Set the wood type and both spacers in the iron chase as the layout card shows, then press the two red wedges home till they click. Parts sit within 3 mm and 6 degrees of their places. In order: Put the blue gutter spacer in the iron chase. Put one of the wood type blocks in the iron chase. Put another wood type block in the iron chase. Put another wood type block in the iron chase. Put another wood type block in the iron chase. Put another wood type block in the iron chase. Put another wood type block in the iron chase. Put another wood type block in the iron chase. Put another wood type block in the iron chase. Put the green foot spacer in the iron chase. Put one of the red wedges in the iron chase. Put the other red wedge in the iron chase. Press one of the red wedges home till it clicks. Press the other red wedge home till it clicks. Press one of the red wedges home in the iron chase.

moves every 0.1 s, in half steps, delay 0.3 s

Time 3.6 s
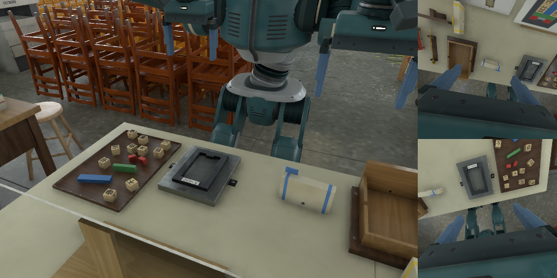C533 R487552430500600500409500542110e425510471 L559551356500600500409500542110e623507393

R471520490500508500460
R451532485500514500500
R436542478500520500500
R422552475500528500460
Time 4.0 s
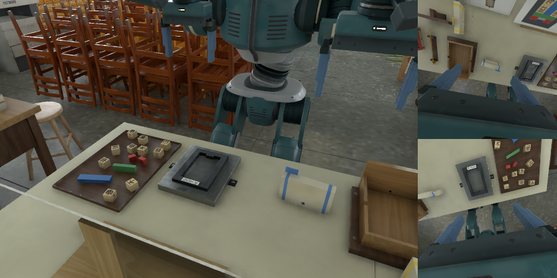C533 R484555429500600500411500545110e424512473 L559551356500600500409500542110e623507393

R415558470500534500460
R412560471499538502460
R414560472499540502460
R416562473500544500462
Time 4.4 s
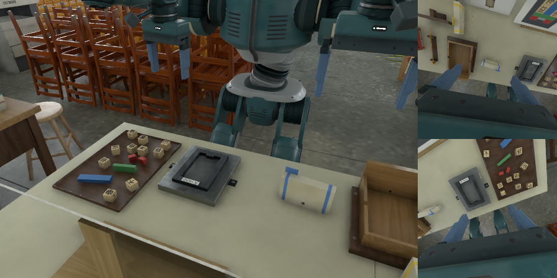C533 R466567423501600500424500564075e418520480 L559551356500600500409500542110e623507393

R416566473500546500500e491522518
R417566471499546502500
R417566471499546502500
R420568474500544500500
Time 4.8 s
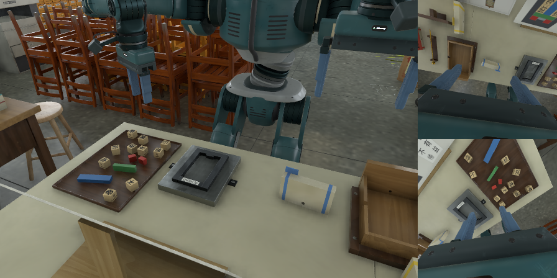C533 R448581417500600500449500586039e415526485 L559551356500600500409500542110e623507393

R422572475499544502500
R427574475499542502500
R431578475499540502500
R439578478499534502500
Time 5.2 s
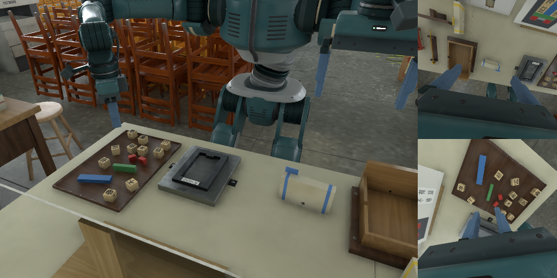C533 R432594412500600500476500597033e415532485 L559551356500600500409500542110e623507393

R448578481500528500500
R464570486498522499500
R477558491497516501500
R489542496499510502500
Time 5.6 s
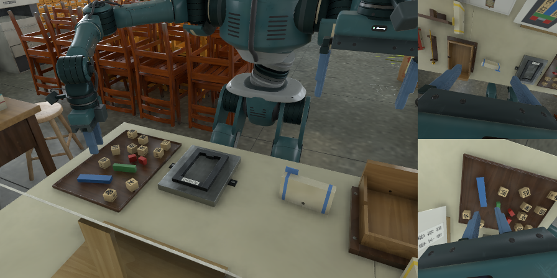C533 R418613407500600501504499600033e417539481 L559551356500600500409500542110e623507393

R497530498
R501516498500502500500
R500506500
hold
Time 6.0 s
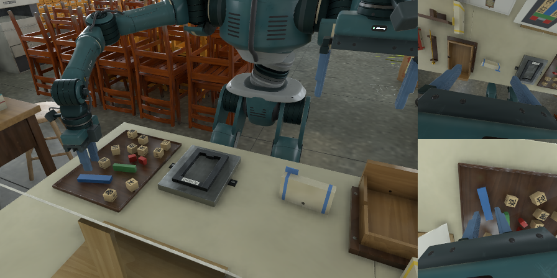C533 R416621406500600500510500599033e418544478 L559551356500600500409500542110e622507393

hold
hold
R499512497
R497526493499498502500
R499536495
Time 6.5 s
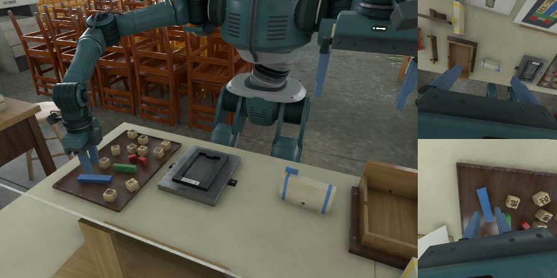C533 R416622406500600500511500599033e418545478 L559551356500600500409500542110e622507393

R499536497
R500526500
R500518500
R500508500
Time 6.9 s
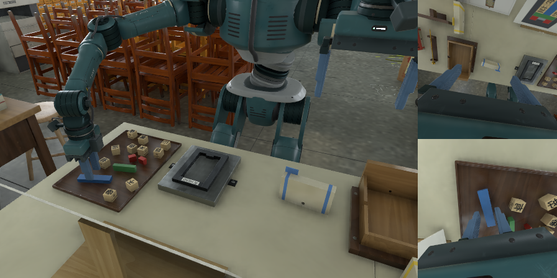C533 R415628405500600500510500599033e420548476 L559551356500600500409500542110e622507393

hold
hold
R500500500500500500478
hold
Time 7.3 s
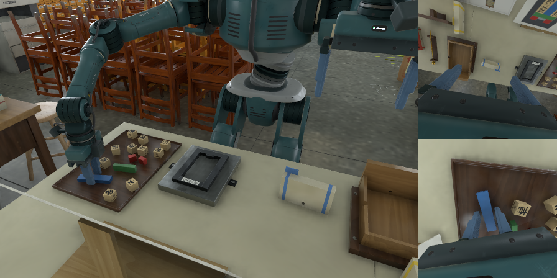C533 R415631405500600500510500599033e420549476 L559551356500600500409500542110e622507393

hold
R500500500
hold
hold
R500492500
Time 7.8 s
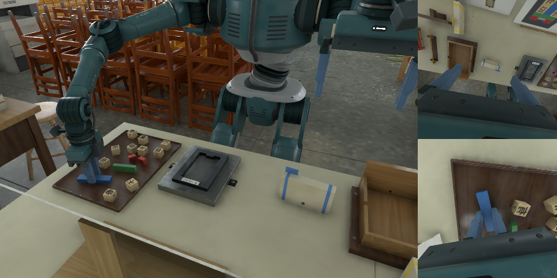C533 R415631405500600500510500599021e420549476 L559551356500600500409500542110e622507393

R500476500
R507458500500496500500
R522442502501488498500e490468508
R547446503501478498500e491466511
R577462504500468500500
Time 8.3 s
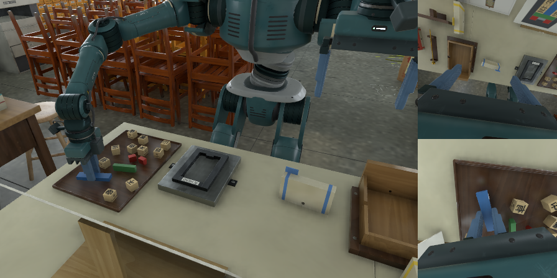C533 R416626405499600500509500600021e419547477 L559551356500600500409500542110e622507393

R597480504500458500500
R603492503500452500500
R605500504501448498500
R605502504501444498500
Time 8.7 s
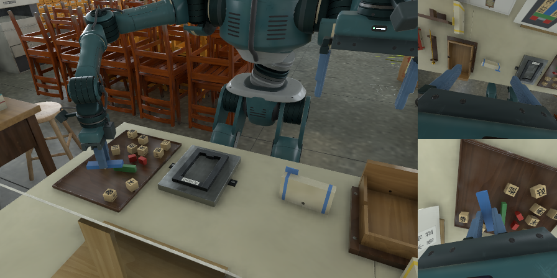C533 R434617406499600499481500598021e418542478 L559551356500600500409500542110e623507393

R605500504501442498500
R605500504500444500500
R604500506500446500500
R604500506500448500500e530498453
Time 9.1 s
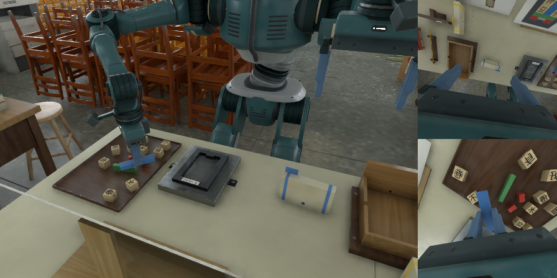C533 R456617407500600500443500582021e421542472 L559551356500600500409500542110e623507393

R600502504500452500500e534498450
R594502502500460500500
R581504501501468498500
R564508501501478498500
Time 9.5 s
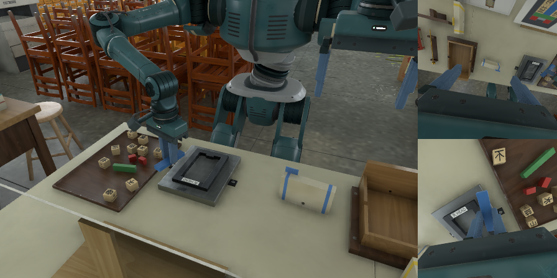C533 R478617408499600500417500556021e427542463 L559551356500600500409500542110e623507393

R543516502500486500500
R520522502
R504518500500498500500
R498510499
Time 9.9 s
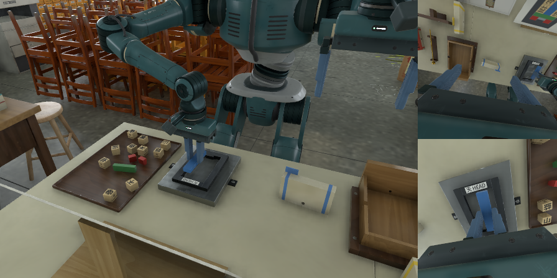C533 R490619408500600500410500543021e434544455 L559551356500600500409500542110e623507393

hold
hold
R500500500
hold
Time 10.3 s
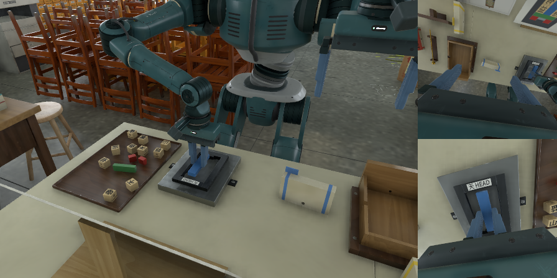C533 R490622408500600500409500542021e435545455 L559551356500600500409500542110e623507393

hold
R502502501
R501506503
R502510504498498499500
R502512501
R498510499
R498510496
R498510496
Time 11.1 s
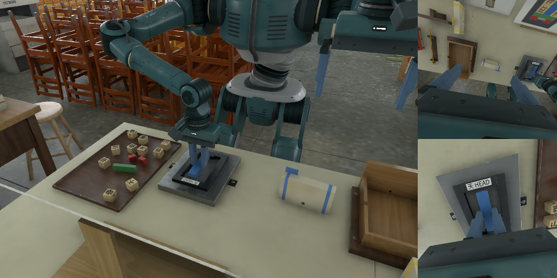C533 R491624409500600499409501542021e434547455 L559551356500600500409500542110e623507393

R499510497
R499508497
hold
hold
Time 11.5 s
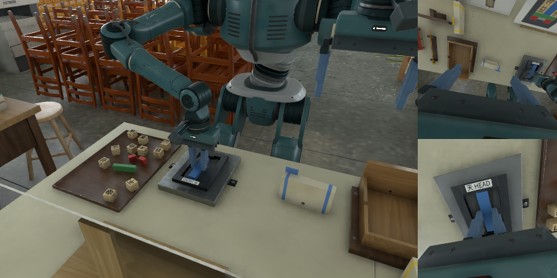C533 R490626408500600499409500542021e435548455 L559551356500600500409500542110e623507393

R500500500500500500514
hold
hold
hold
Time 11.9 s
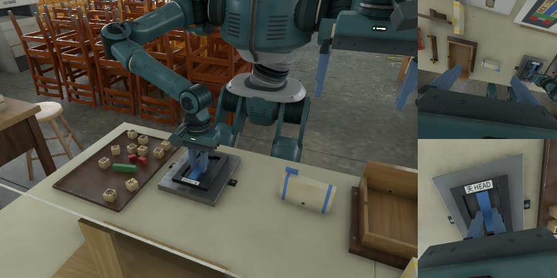C533 R490626408500600499409500542021e435548455 L559551356500600500409500542110e623507393

hold
R500490500500502500500
R499474502
R485464514500512500500
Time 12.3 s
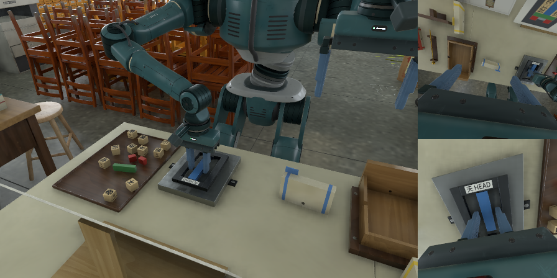C533 R490626408500600499409500542035e435548455 L559551356500600500409500542110e623507393

R463466534500526500500
R443476552500544500500
R432488564500558500500
R427496568502568501500
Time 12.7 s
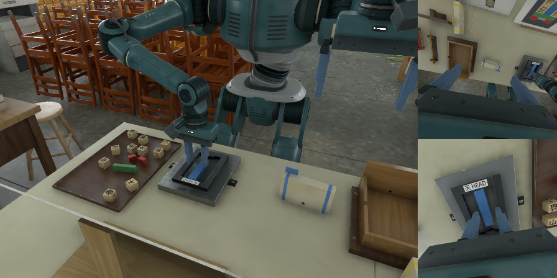C533 R486620412500600499414500550035e431545459 L559551356500600500409500542110e623507393

R428500566502572501500
R432500564500574500500
R434500563501574498500e467490587
R433502562501574498500
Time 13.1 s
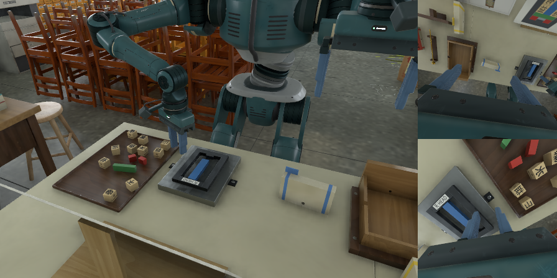C533 R469619427499600499453500588035e419543476 L559551356500600500409500542110e623507393

R432502564500574500500
R431502566502570501500
R433502562502562501500
R442508554500550500500
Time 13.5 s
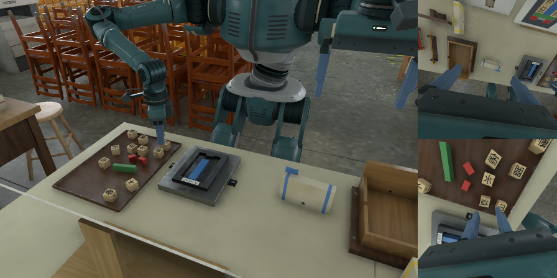C533 R456619439500600499499501600035e413542497 L559551356500600500409500542110e623507393

R453514544500536500500
R468518530500524500500
R482520515500514500500
R494518506500506500500
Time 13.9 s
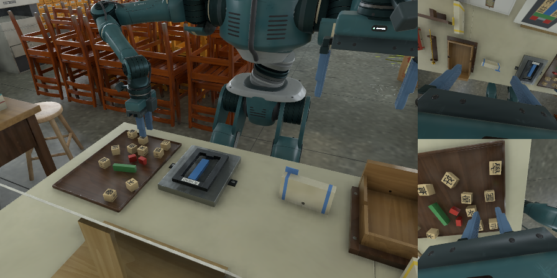C533 R444620451500600499537500593035e412540515 L559551356500600500409500542110e623507393

R496510502502502501500
hold
hold
hold
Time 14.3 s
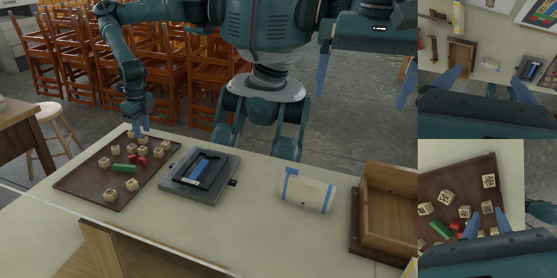C533 R441624453500600500543500590035e412541517 L559551356500600500409500542110e623507393

R500508500
R497516501
R498520503
R499520502
R500516500
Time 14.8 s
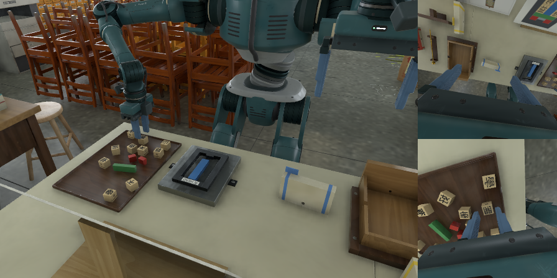C533 R441625453500600500543500590035e412541517 L559551356500600500409500542110e623507393

R498510499
R500504500
hold
hold
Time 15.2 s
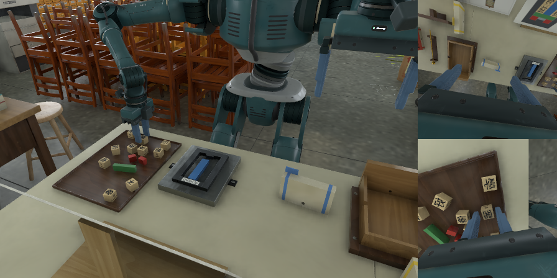C533 R441629453500600500543500590035e412542516 L559551356500600500409500542110e623507393

hold
R500500500500500500478
hold
hold
hold
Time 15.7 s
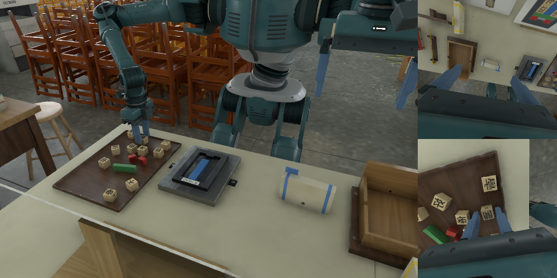C533 R441629453500600500543500590029e412542516 L559551356500600500409500542110e623507393

R500498500
R500484500
R501466498
R509448489500510500500
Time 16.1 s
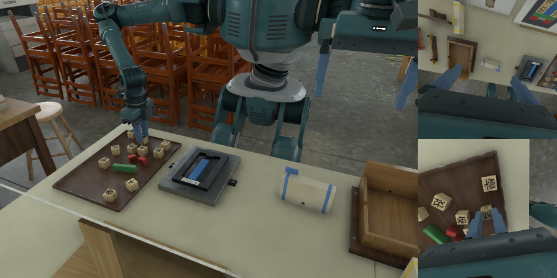C533 R441628453500600500543500590023e412542516 L559551356500600500409500542110e623507393

R523440477500522500500
R544452454500536500500e497492442
R560472434500548500500
R568488424500556500500
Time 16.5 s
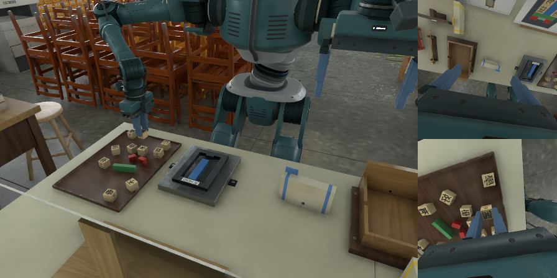C533 R444617450500600500553500585023e412540516 L559551356500600500409500542110e623507393

R571496424500562500500
R572500422500568500500
R572500422500572500500
R571500424498574499500
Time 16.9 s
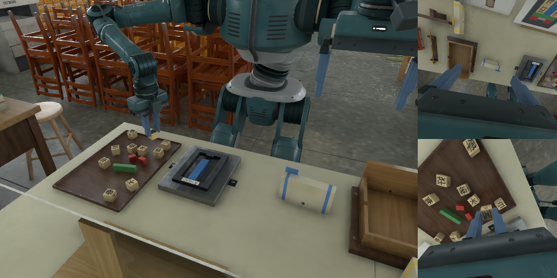C533 R459615434500600500583500555023e413542495 L559551356500600500409500542110e623507393

R571500424497572501500e546516407
R571500424499570502500e553512408
R571500424500564500500e557512415
R566502428498556499500
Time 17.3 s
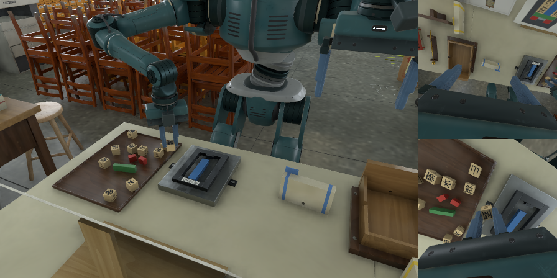C533 R473615419500600500599500511023e421547473 L559551356500600500409500542110e623507393

R560504434497546501500
R551508446497536501500
R538514460500524500500
R519520479500514500500
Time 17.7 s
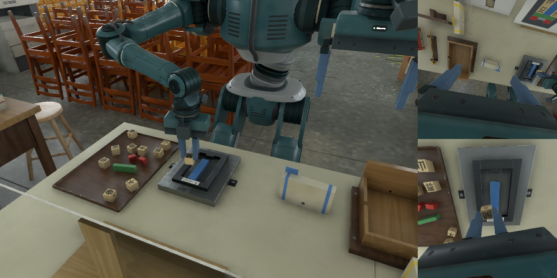C533 R489616402500600500594500466023e434550456 L559551356500600500409500542110e623507393

R506522494
R500516500
hold
R500502500
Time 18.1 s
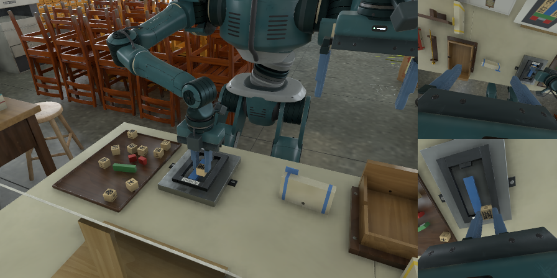C533 R493619398500600500591500458023e440552452 L559551356500600500409500542110e623507393

hold
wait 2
R498502499
R499506497
R498510496
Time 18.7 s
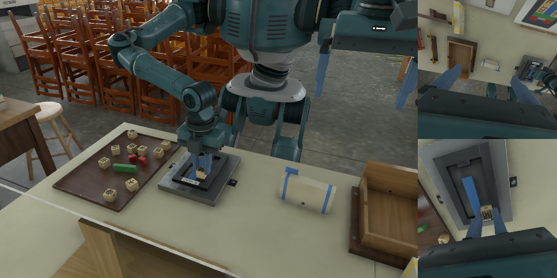C533 R493620398500600500591500458023e440553452 L559551356500600500409500542110e623507393

R498510496498500499500
R498510496
R498510496
R500510496
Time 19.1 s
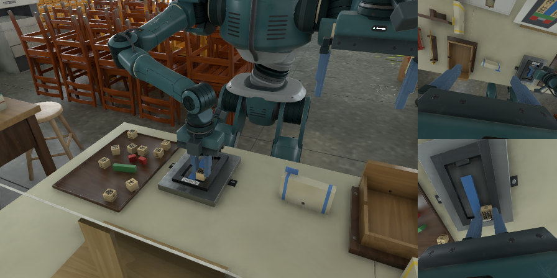C533 R492622398500600499591499458023e441554452 L559551356500600500409500542110e623507393

R502510497
R501510498
R498506499
hold
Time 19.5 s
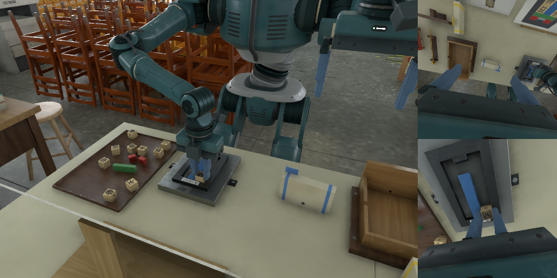C533 R492624397500600499591499458023e441555452 L559551356500600500409500542110e623507393

hold
R498502499500500500512
hold
R500500500
hold
